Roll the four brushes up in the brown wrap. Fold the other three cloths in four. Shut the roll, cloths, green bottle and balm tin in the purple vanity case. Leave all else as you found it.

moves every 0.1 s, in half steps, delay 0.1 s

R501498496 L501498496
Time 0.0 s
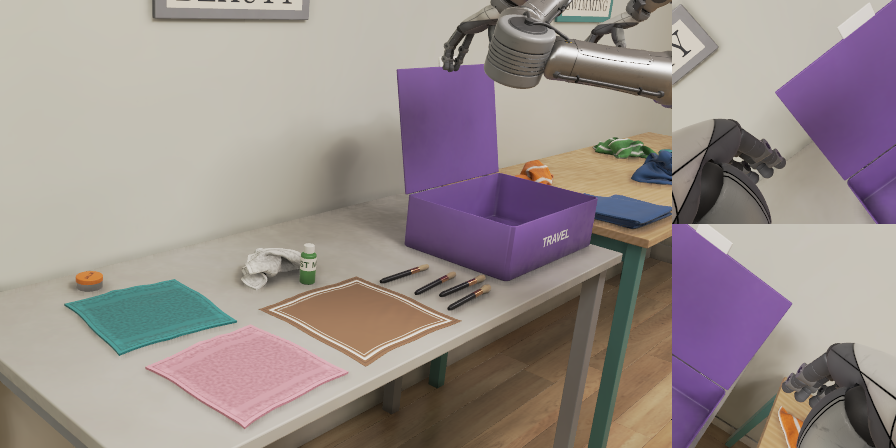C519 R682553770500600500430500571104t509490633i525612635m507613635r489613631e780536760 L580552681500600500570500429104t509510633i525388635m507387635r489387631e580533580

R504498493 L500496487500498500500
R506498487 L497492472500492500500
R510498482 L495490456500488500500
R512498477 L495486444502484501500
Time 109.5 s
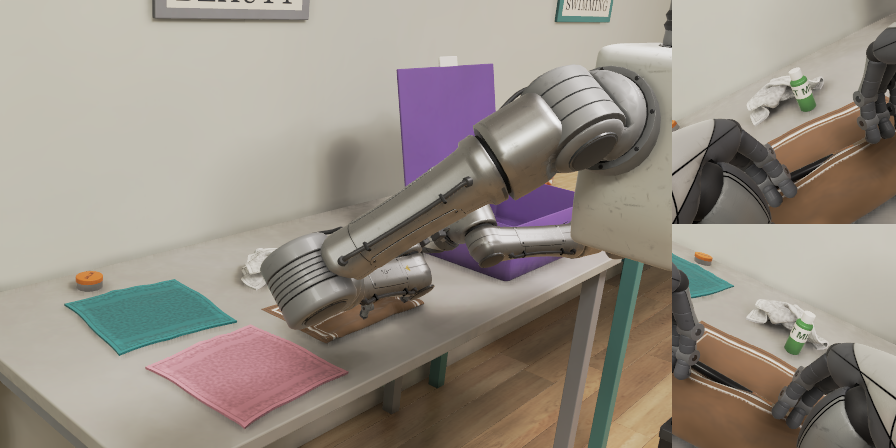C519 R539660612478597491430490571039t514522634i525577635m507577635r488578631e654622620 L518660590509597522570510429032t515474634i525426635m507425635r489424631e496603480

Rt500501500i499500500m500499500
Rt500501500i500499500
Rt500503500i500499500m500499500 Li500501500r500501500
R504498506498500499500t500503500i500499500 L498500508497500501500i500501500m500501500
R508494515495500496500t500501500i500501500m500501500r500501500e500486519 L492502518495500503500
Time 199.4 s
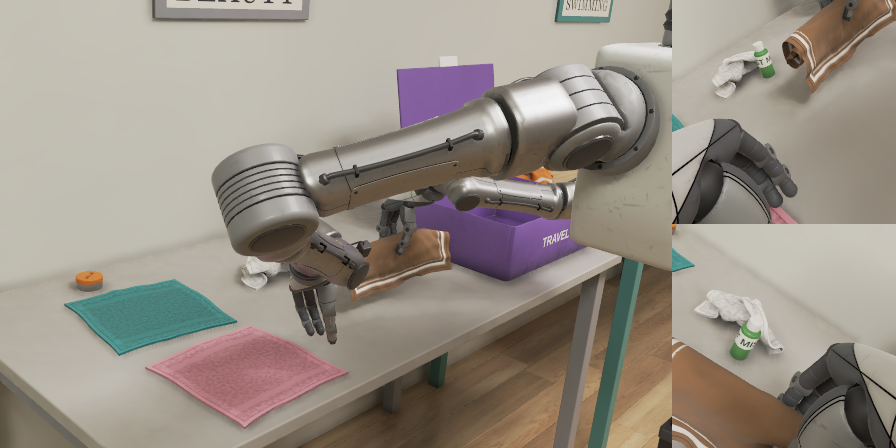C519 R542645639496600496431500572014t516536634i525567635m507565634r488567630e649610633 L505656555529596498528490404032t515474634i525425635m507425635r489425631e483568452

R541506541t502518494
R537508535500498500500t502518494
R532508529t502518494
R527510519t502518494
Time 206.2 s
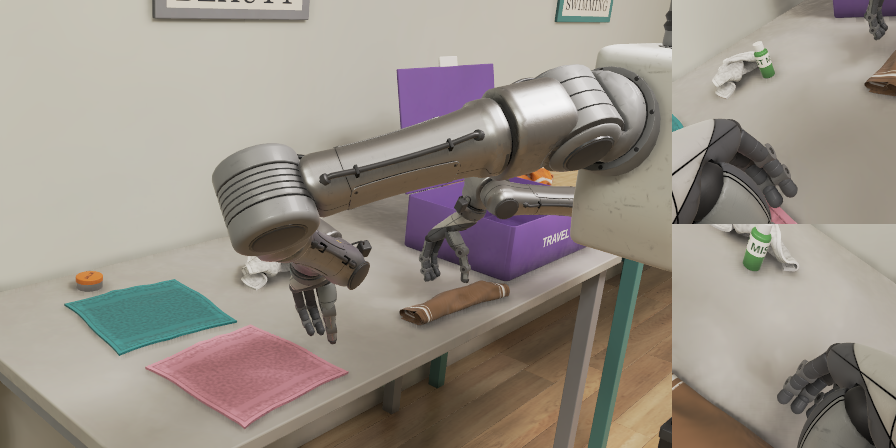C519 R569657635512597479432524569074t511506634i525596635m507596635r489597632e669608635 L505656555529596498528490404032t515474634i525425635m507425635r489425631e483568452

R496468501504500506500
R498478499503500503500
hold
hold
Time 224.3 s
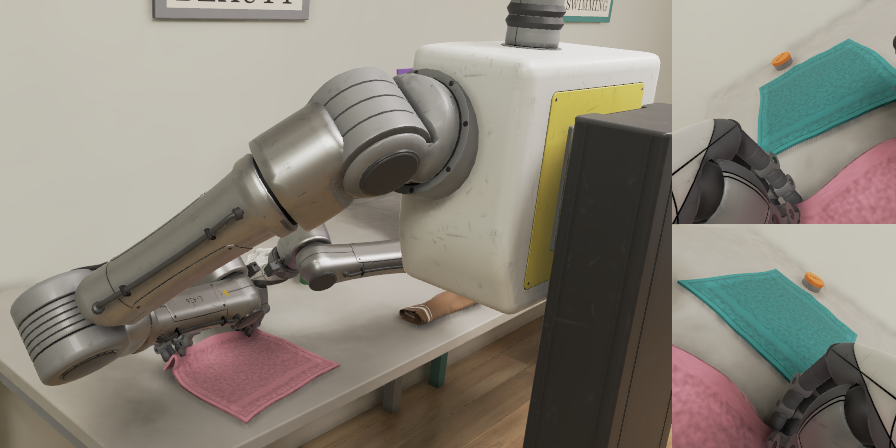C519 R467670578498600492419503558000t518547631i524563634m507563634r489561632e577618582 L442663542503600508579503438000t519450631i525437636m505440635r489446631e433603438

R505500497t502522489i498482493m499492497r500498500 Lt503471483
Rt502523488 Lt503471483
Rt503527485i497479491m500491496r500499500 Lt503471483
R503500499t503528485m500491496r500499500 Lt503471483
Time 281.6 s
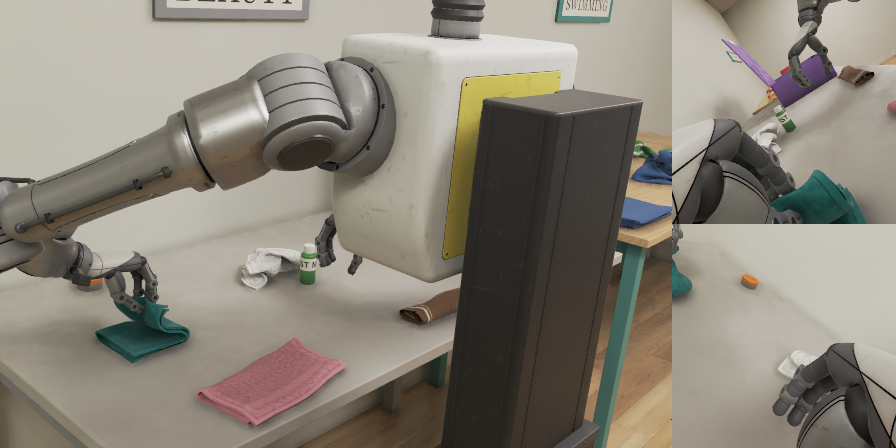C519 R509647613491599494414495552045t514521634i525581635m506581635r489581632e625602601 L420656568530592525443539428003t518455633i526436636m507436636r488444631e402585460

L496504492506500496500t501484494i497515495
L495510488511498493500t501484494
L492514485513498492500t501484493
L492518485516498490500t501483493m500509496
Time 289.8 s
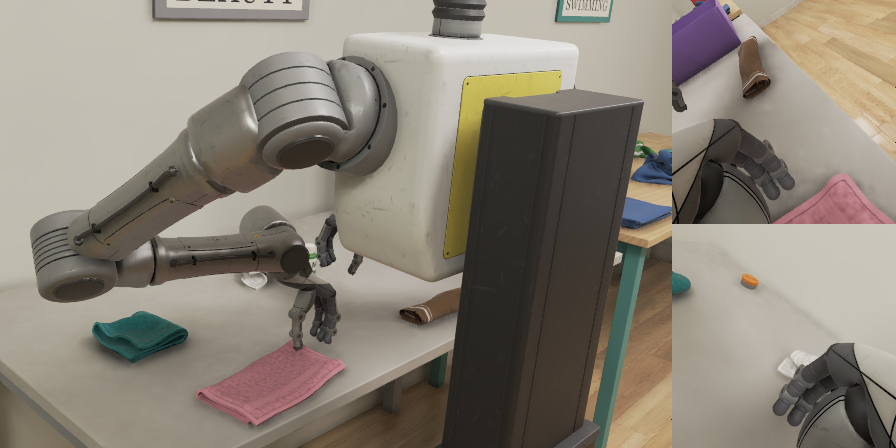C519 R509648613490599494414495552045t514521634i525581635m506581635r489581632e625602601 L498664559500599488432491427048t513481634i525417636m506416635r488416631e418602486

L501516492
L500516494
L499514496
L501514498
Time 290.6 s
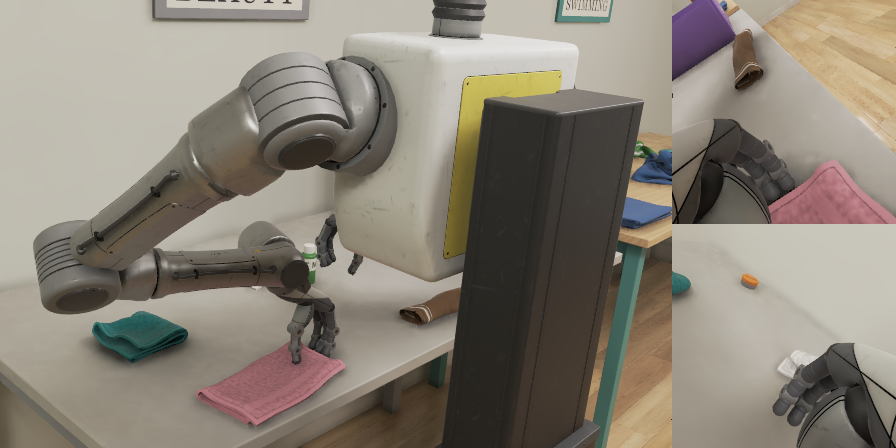C519 R509647613490599494414495552045t514521634i525581635m506581635r489581632e625602601 L498669558500599488432492427049t513482635i525417636m506417635r488416631e419605484

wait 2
L499502496i500501500r500501500
L497502495t500499501i500502500m500501501r500502500
Lt500497500m500501500r500504500
L497502495497500501500t501490499i499506499m500503500r500506500
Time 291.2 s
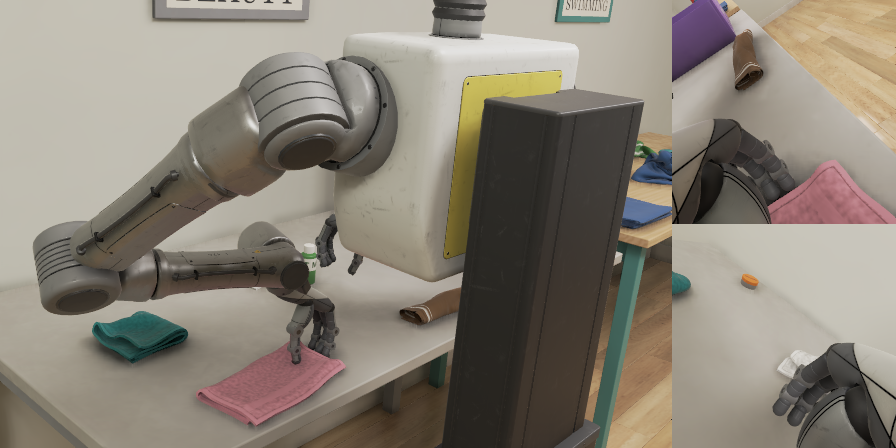C519 R509647613490599494414495552045t514521634i525581635m506581635r489581632e624602601 L498669558500599489432492427047t513481634i525419636m506416635r489418631e419605484

L496502492497500503500t501482497i499510498m500506499
Lt502479496i499512498m500507499r500504500
L497502495497498503500t501483496i499510498m500507499r500504500
L497500495t500489497i500507499m500506499r500505500
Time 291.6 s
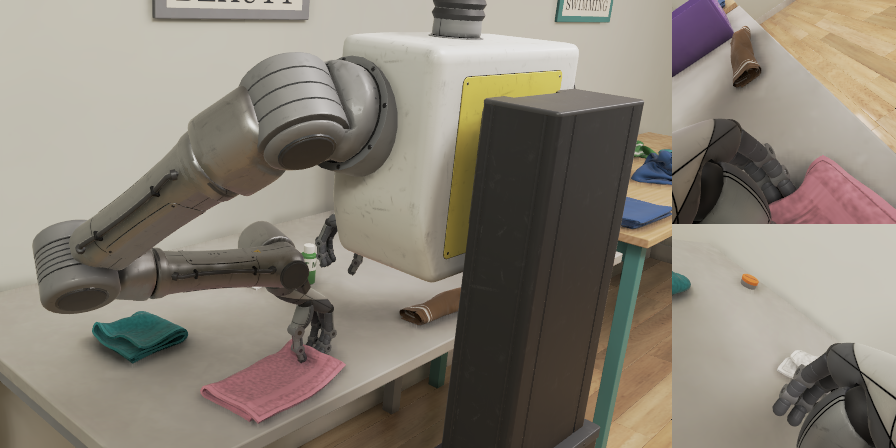C519 R509648613491599494414495552045t514521634i525581635m506581635r489581632e624602601 L497670557499599487433489427018t517462631i524431633m506424634r489424631e419605484

L497498495497500501500t499497500m500505500r500506500
L498498493t498501502i500501501r500505500
L498500493497500501500t498503502i500500501m500502501r500504500
L496500494497500503500t498503501m500502501r500504500
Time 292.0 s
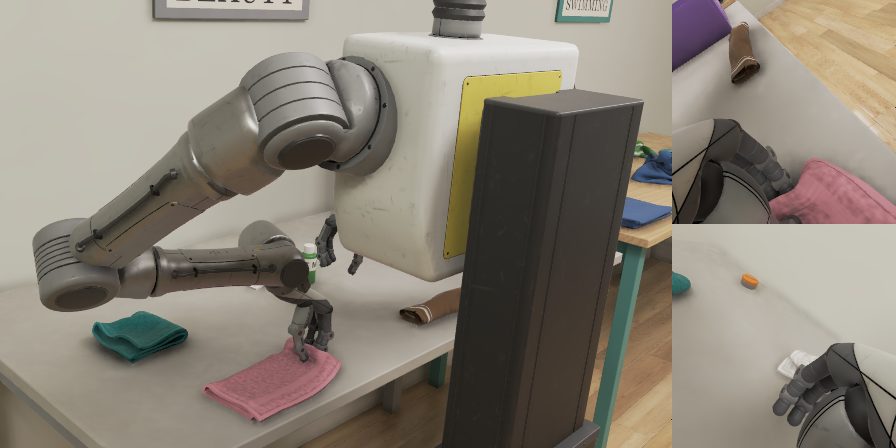C519 R509647613491599494414495552045t514521634i525581635m506581635r489581632e624602601 L497670556498599485433487427013t517460632i524433634m506429634r489431631e419604484

L496500494t499503501r500504500
L497500495i500501500m500502500
L497500495499500502500t499500500i500502500
L497500495497500501500t499497500i500503500m500502500r500501500
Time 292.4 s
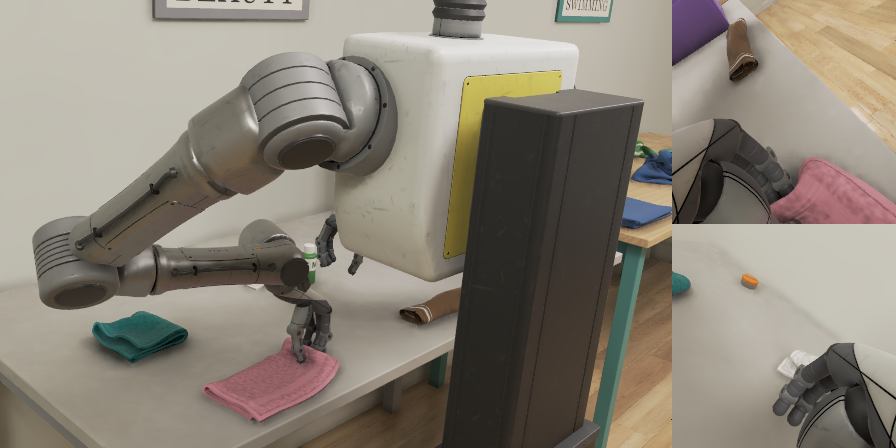C519 R509648613491599494414495552045t514521634i525581635m506581635r489581632e624602601 L496670556496599484433486427013t517462632i524434634m506431634r489434631e418603485

L497500495497500501500t500490497i500506498m500503499r500501500
L497500495t501487496i499508498m500505499r500502500
Lt501487496i499508498m500505499r500502500
L499498496t500489496i499508498r500502500
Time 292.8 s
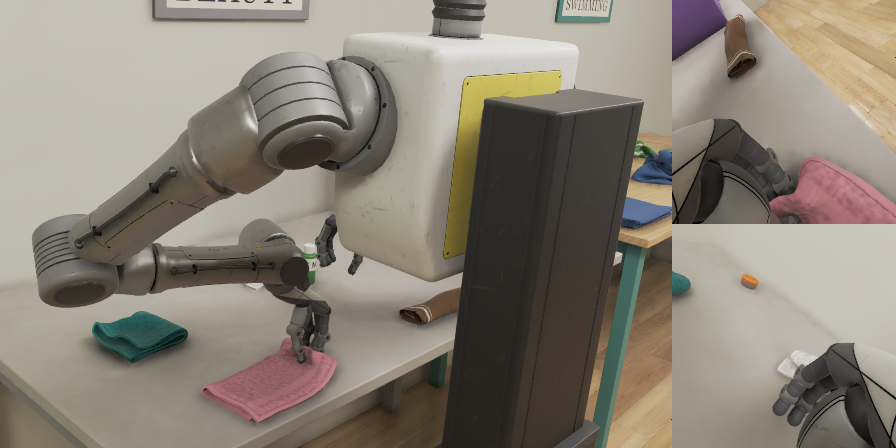C519 R509648613490599494414495552045t514521634i525581635m506581635r489581632e624602601 L495670555496598483433484427006t517457632i524436634m506434634r489436631e418603485

L497498495t500488496i499509497m500504499r500502500
L497500495t500488495m500504499r500503500
Lt500488495i499509497
Lt500488495i499510497m500504499
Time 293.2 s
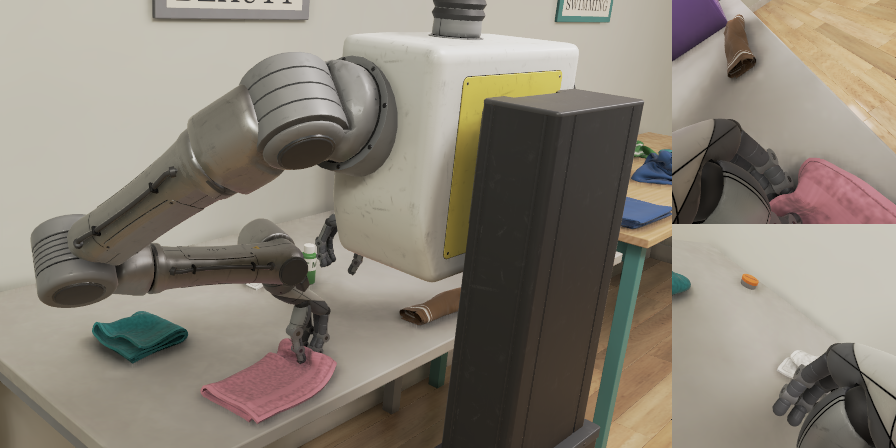C519 R509647613491599494414495552045t514521634i525581635m506581635r489581632e624602601 L495670555496598483433484427005t518457632i524437634m507436634r489439632e418603485

Lt500488496
Lt501487496
Lt501486495i499510497m500504499r500501500
L499500496t501486495i499511497m500505499r500502500
Lt501486494
Lt501485494m499505498r500502500
Lt501485495i498511496m499505498
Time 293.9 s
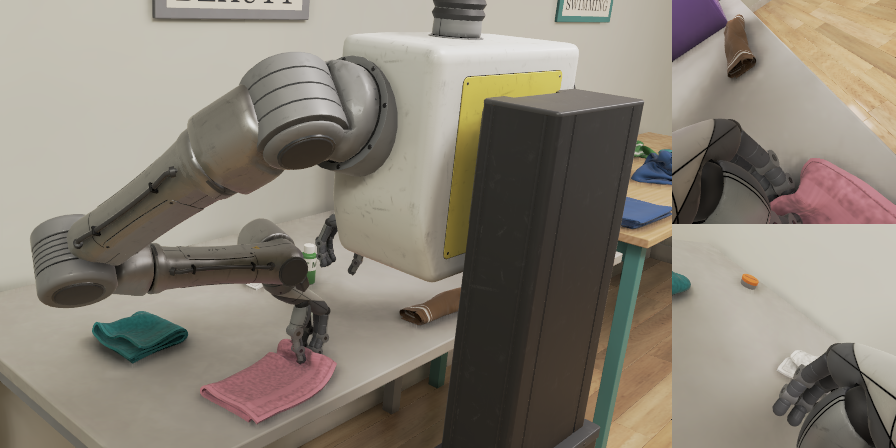C519 R509647613490599494414495552045t514521634i525581635m506581635r489581632e624602601 L495670555496598483433484427004t517457633i524437635m506437635r489440632e418603485

Lt501485495
Lt501485494r500502499
Lt501484494i499512496m500506498
Lt501484494
Lt501484494r500501500
Lt501484494
L497500495t501484494r500502500
L497494495t501484494i497512496
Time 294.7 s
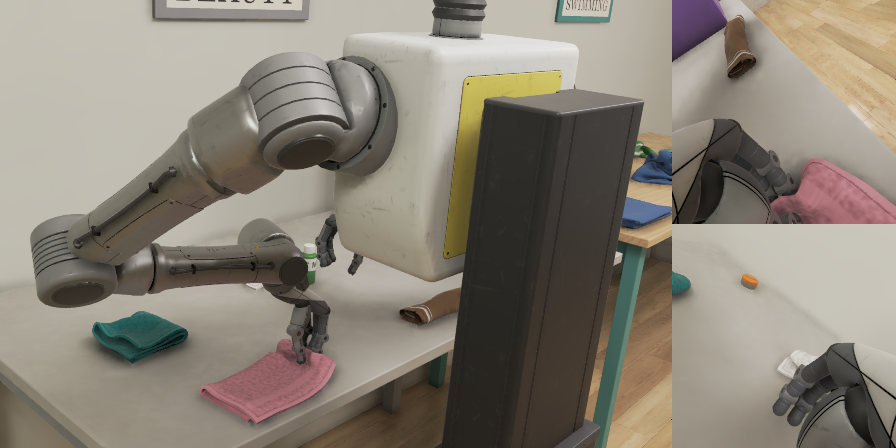C519 R509648613490599494414495552045t514521634i525581635m506581635r489581632e624602601 L495670555496598483433484427003t517457633i526438635m506437635r489441632e418603485

L496488492503500497500t501484494
L496480492506500496500t501483494m500506498
L495474490508500494500t501484494
L495472490508498494500t501483493i499513495r500501500
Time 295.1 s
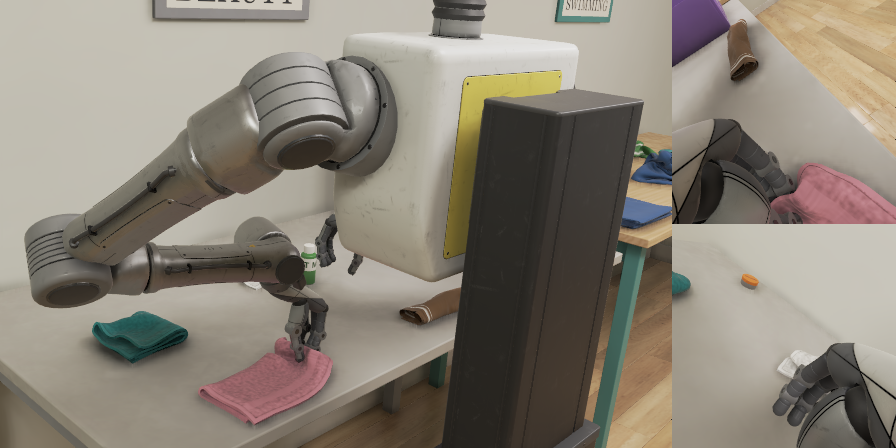C519 R509647613490599494414495552045t514521634i525581635m506581635r489581632e624602601 L494667554498599485433488427002t517456633i524438636m506438635r489443631e416602481

L495472490506498494500t501483493m500506497
L497478491506500496500t501483493i498513495
L498484493506500496500t501483493
L499490496t501483493
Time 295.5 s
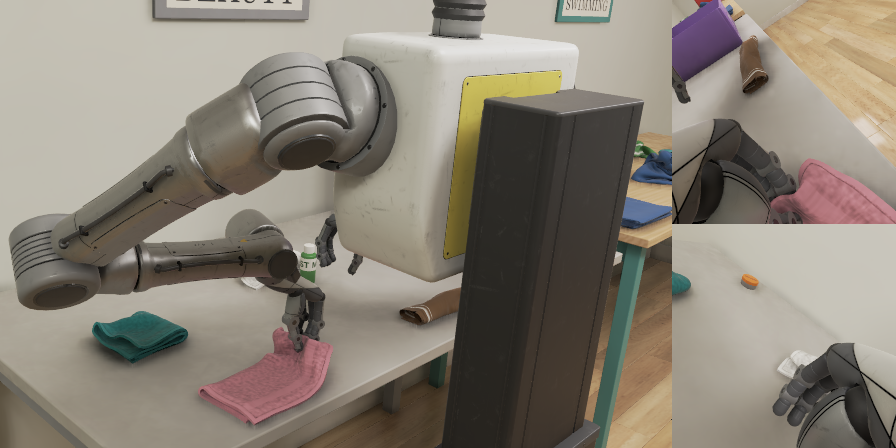C519 R509647613490599494414495552045t514521634i525581635m506581635r489581632e625602601 L493662552502600490433494426001t518456633i525439636m507438635r489444632e414601477

Lt501483493
Lt501483493
Lt501483493
L499498496t501483493
L494488487503500497500t501483493
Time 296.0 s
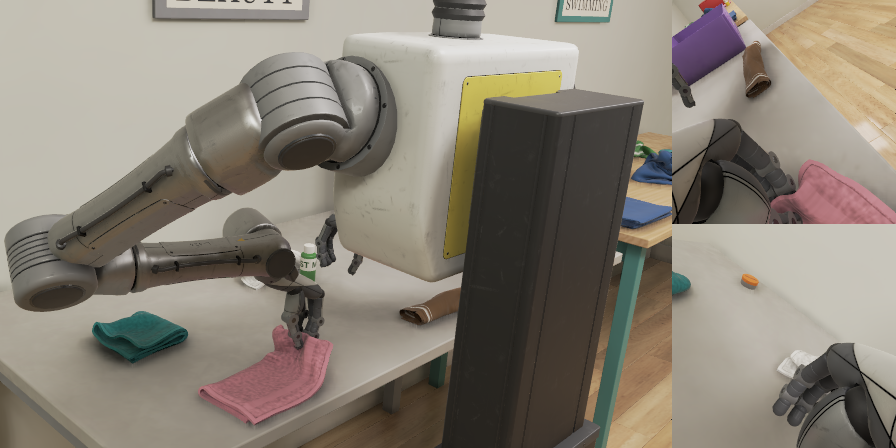C519 R509648613491599494414495552045t514521634i525581635m506581635r489581632e625602601 L493661552503600491433495426001t518456633i525439636m507438635r489444632e414601476

L486478479506498494500t501483493
L480470470509498492500t501483493
L478470465509498490500t501483493
L478474463511498491500t501483493
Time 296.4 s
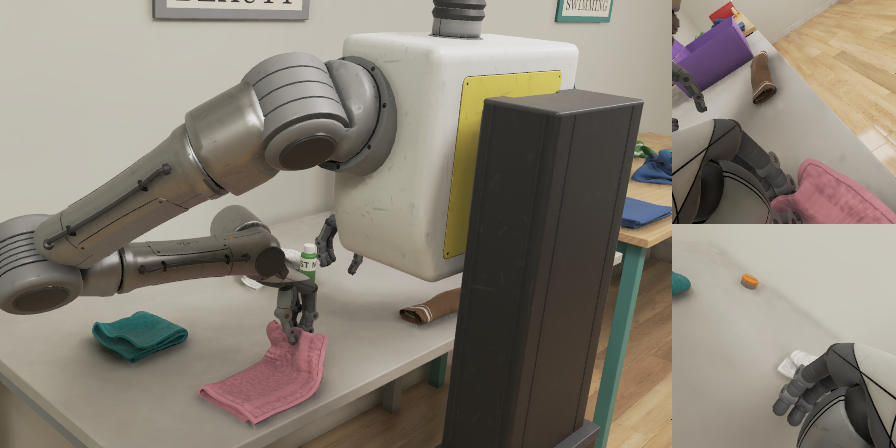C519 R509647613490599494414495552045t514521634i525581635m506581635r489581632e625602601 L489655546509600498434504425001t518456633i525439636m507438635r489444632e410598466

L478480463511498491500t501483493
L476484463511498491500t501484493
L476486463511498491500t501484493
L477490461511498491500t501484494
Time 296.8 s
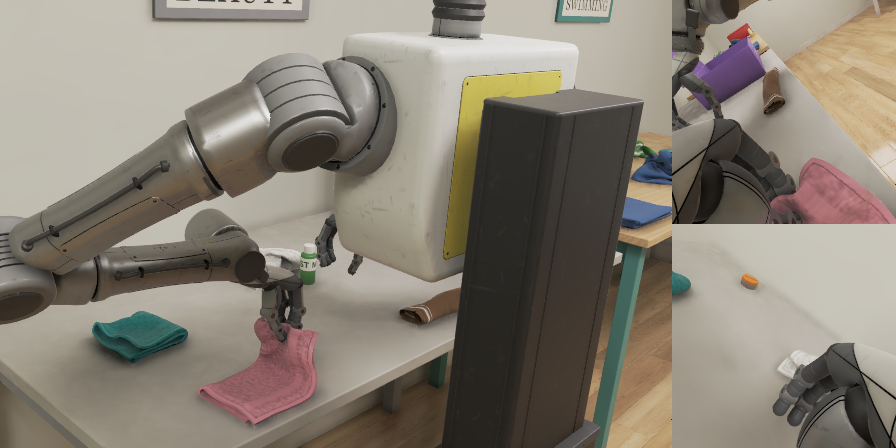C519 R509647613490599494414495552045t514521634i525581635m506581635r489581632e625602601 L485652540514599505436513424001t518456633i525439636m507438635r489444632e407594451

L477494461511498491500t501484494
L476498463512496489500t501484494
L476504463512496489500t501484494
L477508461512496489500t501484494
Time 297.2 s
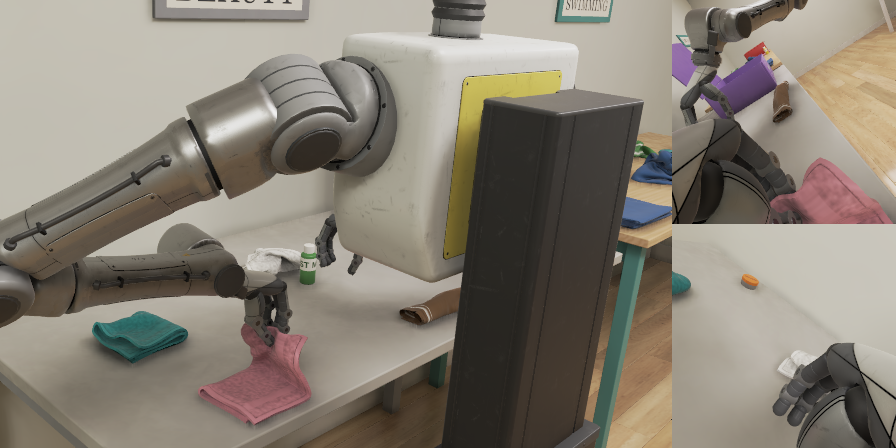C519 R509647613490599494414495552045t514521634i525581635m506581635r489581632e625602601 L480651533521597514439525425001t518456633i525438636m507438635r489444632e407589436

L477512461512498489500t501484494
L478514463511498491500t501484494r500501500
L479516468511496491500t501484494
L483514474509496492500t501484494
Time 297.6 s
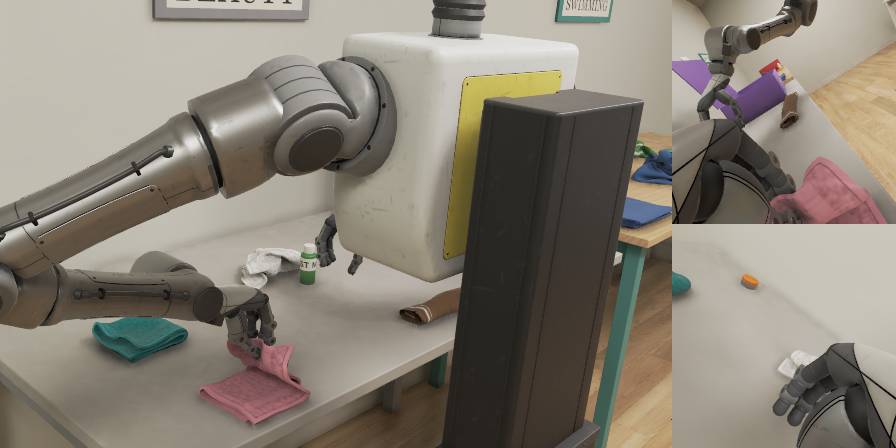C519 R509647613491599494414495552045t514521634i525581635m506581635r489581632e624602601 L475654526528593523443535426001t518455633i525438636m507438635r489444632e408584426

L488510479506498496500t501484494
Lt501484494
Lt501484494
Lt501484493
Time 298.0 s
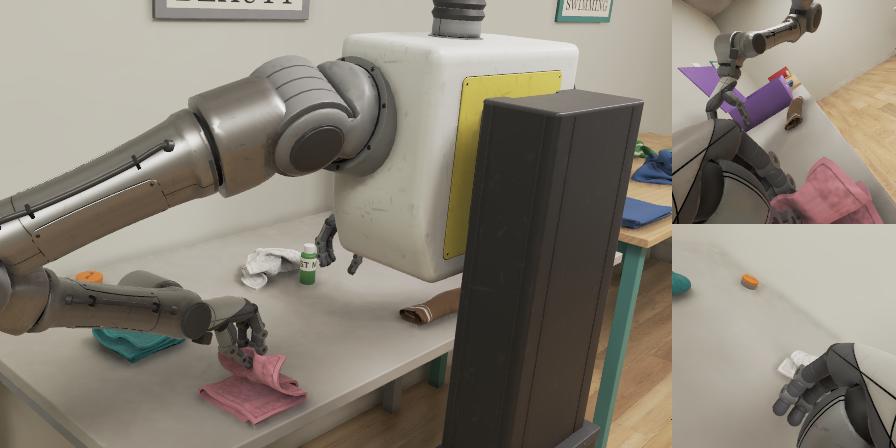C519 R509647613491599494414495552045t514521634i525581635m506581635r489581632e624602601 L474655524530592525444538426001t518455633i525438636m507438635r489444632e408582423

Lt501484493m499507497
Lt501484493
L501500498503500499500t501484494i497514495
L499502496505500497500t501484494
L497506491508500496500t501484494
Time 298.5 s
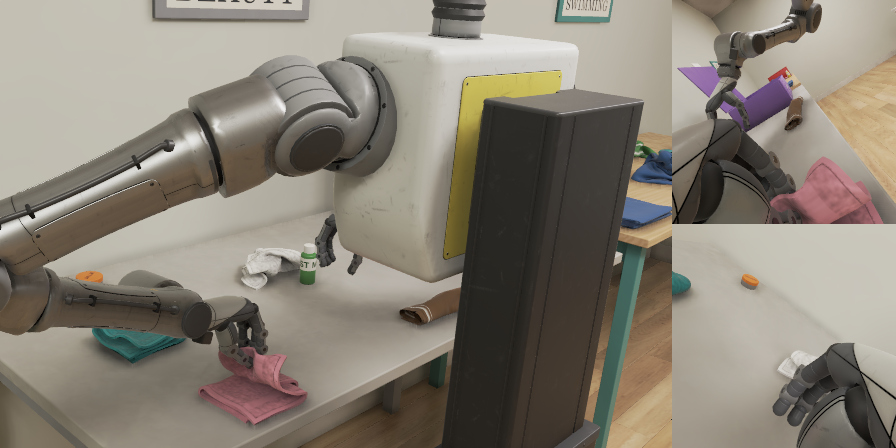C519 R509647613491599494414495552045t514521634i525581635m506581635r489581632e624602601 L474656524530592526444539427001t518455633i525438636m506438635r489444632e408582423

L495512488510500495500t501483493
L492516485513500492500t501483493r500501500
L490516484516498490500t501483493i498515494
L490518486516498490500t501483493
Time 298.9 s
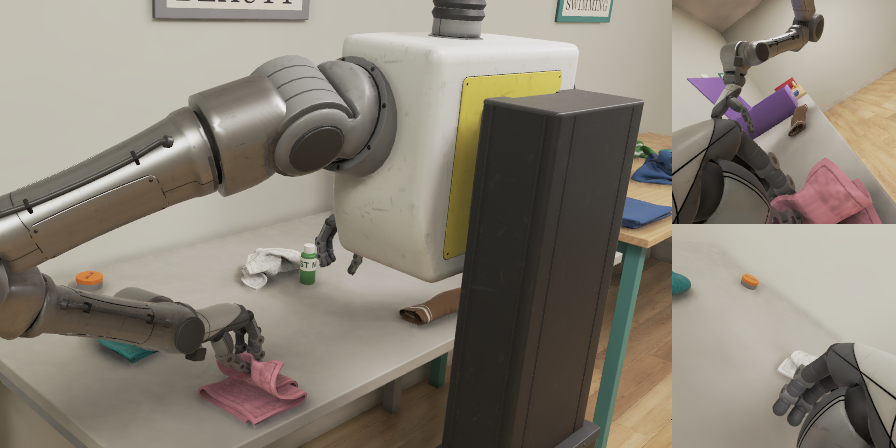C519 R509647613491599494414495552045t514521634i525581635m506581635r489581632e624602601 L472658522535588534447548430001t518455633i525438636m506438635r489445632e407580423

L494520487514498490500t501484493
L497518491513498492500t501484493
L497518491513498492500t501484493
L499518491513500492500t501484493
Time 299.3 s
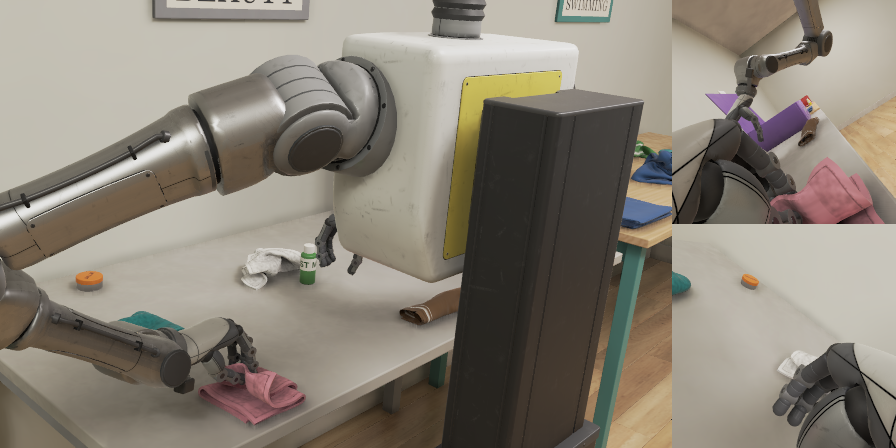C519 R509647613491599494414495552045t514521634i525581635m506581635r489581632e624602601 L471662520540581543451558435000t518455633i525438636m506438635r489445632e407581423

L498516493511500493500t501484493
L499514496508498496500t501484493
L499508496505498497500t501484493
Lt501484493
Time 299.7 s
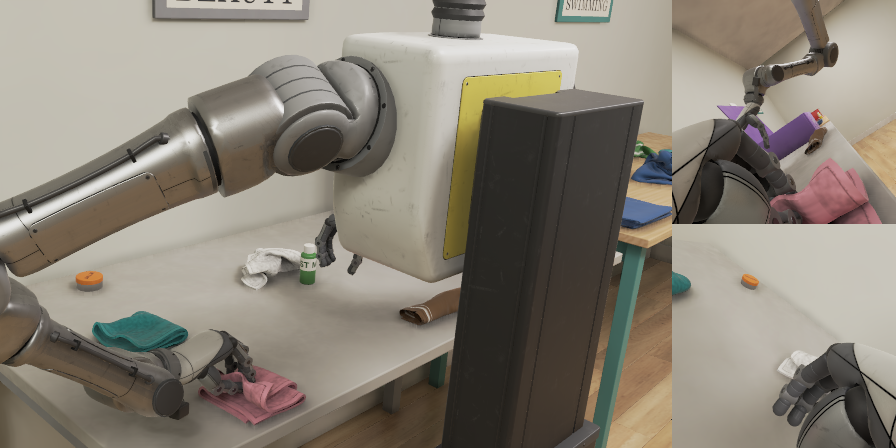C519 R509647613491599494414495552045t514521634i525581635m506581635r489581632e624602601 L470665519543576549455565439000t518455633i525438636m506438635r489445632e408584424

L503500499t501484494
Lt501484494
Lt501484494
Lt501484493
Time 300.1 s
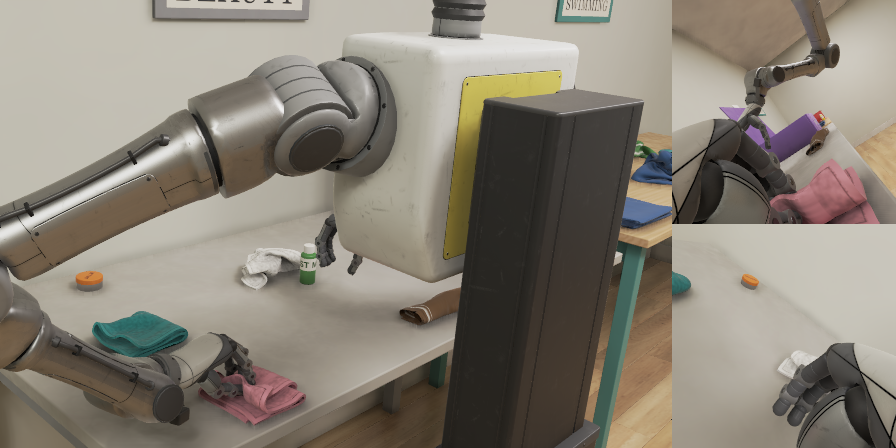C519 R509647613491599494414495552045t514521634i525581635m506581635r489581632e624602601 L471665519543575550455566439000t518455633i525438636m506438635r489445632e408584424

Lt501484493
L502500501t501484493
Lt501484493
Lt501484493
Lt501484494
Lt501484494
Lt501485495i498514495m500506498
Lt501488495i498512495
L501500498497500501500t501489496i498511496m500505498
L501500498497500503500t500493498i498508497m500504499r500498500
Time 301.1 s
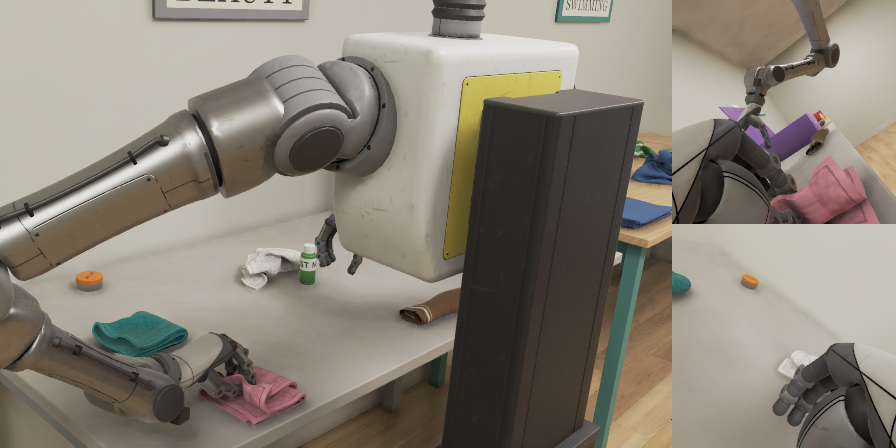C519 R509647613491599494414495552045t514521634i525581635m506581635r489581632e624602601 L471665519543576549455565439000t518455633i526438636m506439635r489445632e408584424

L501500498494500504500t499500500i498503498m500501499r500495500
L501500496492500506500t499507501i499498499m501497500r500492499
L501500496492500506500t499506501i499500499m501499499r500494500
L499498496491500508500t499508501i500496500m501496500r500493500
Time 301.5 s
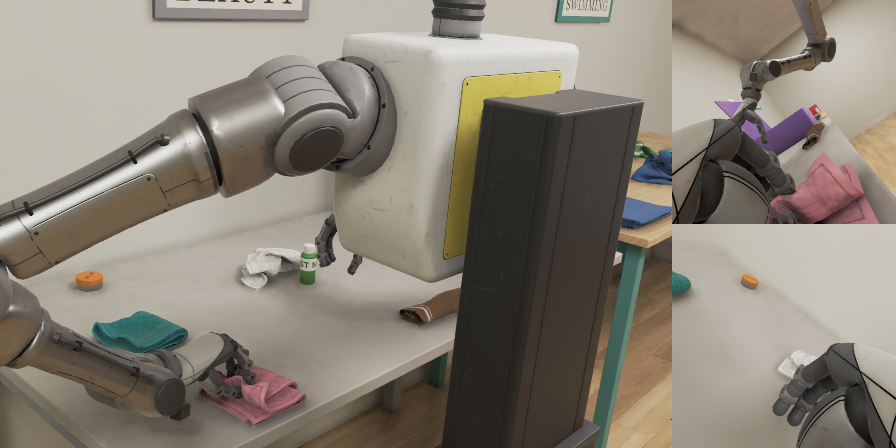C519 R509647613491599494414495552045t514521634i525581635m506581635r489581632e624602601 L470666518540579546453561436006t517459634i525437635m506437635r489439631e408583423

L499498496489500509500t499504500i500498500m500498500r500497500
L497498495484500510500t499505500i500495500m500495500r500495500
L498496493481502513500t500501500i500499500m500499500r500498500
L495496490481502515500t499504500i500496500m500496500r500495500
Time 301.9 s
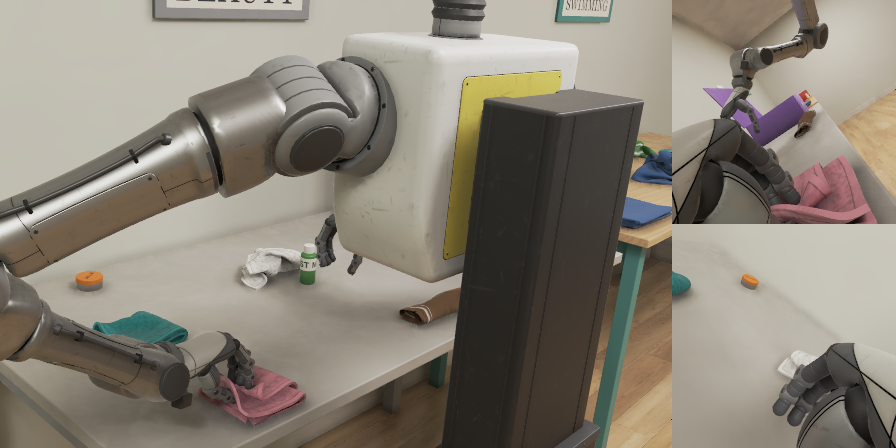C519 R509647613491599494414495552045t514521634i525581635m506581635r489581632e624602601 L469666517535586538449551431016t516466634i525434635m507433635r489433631e408581421

L493496489481500513500t500502500i500498500m500498500r500498500
L492496487486500510500t499505500i500495500m500495500r500495500
L490498484489500507500t500501500i500498500m500498500r500499500
L487498481t499504500i500496500m500496500r500496500
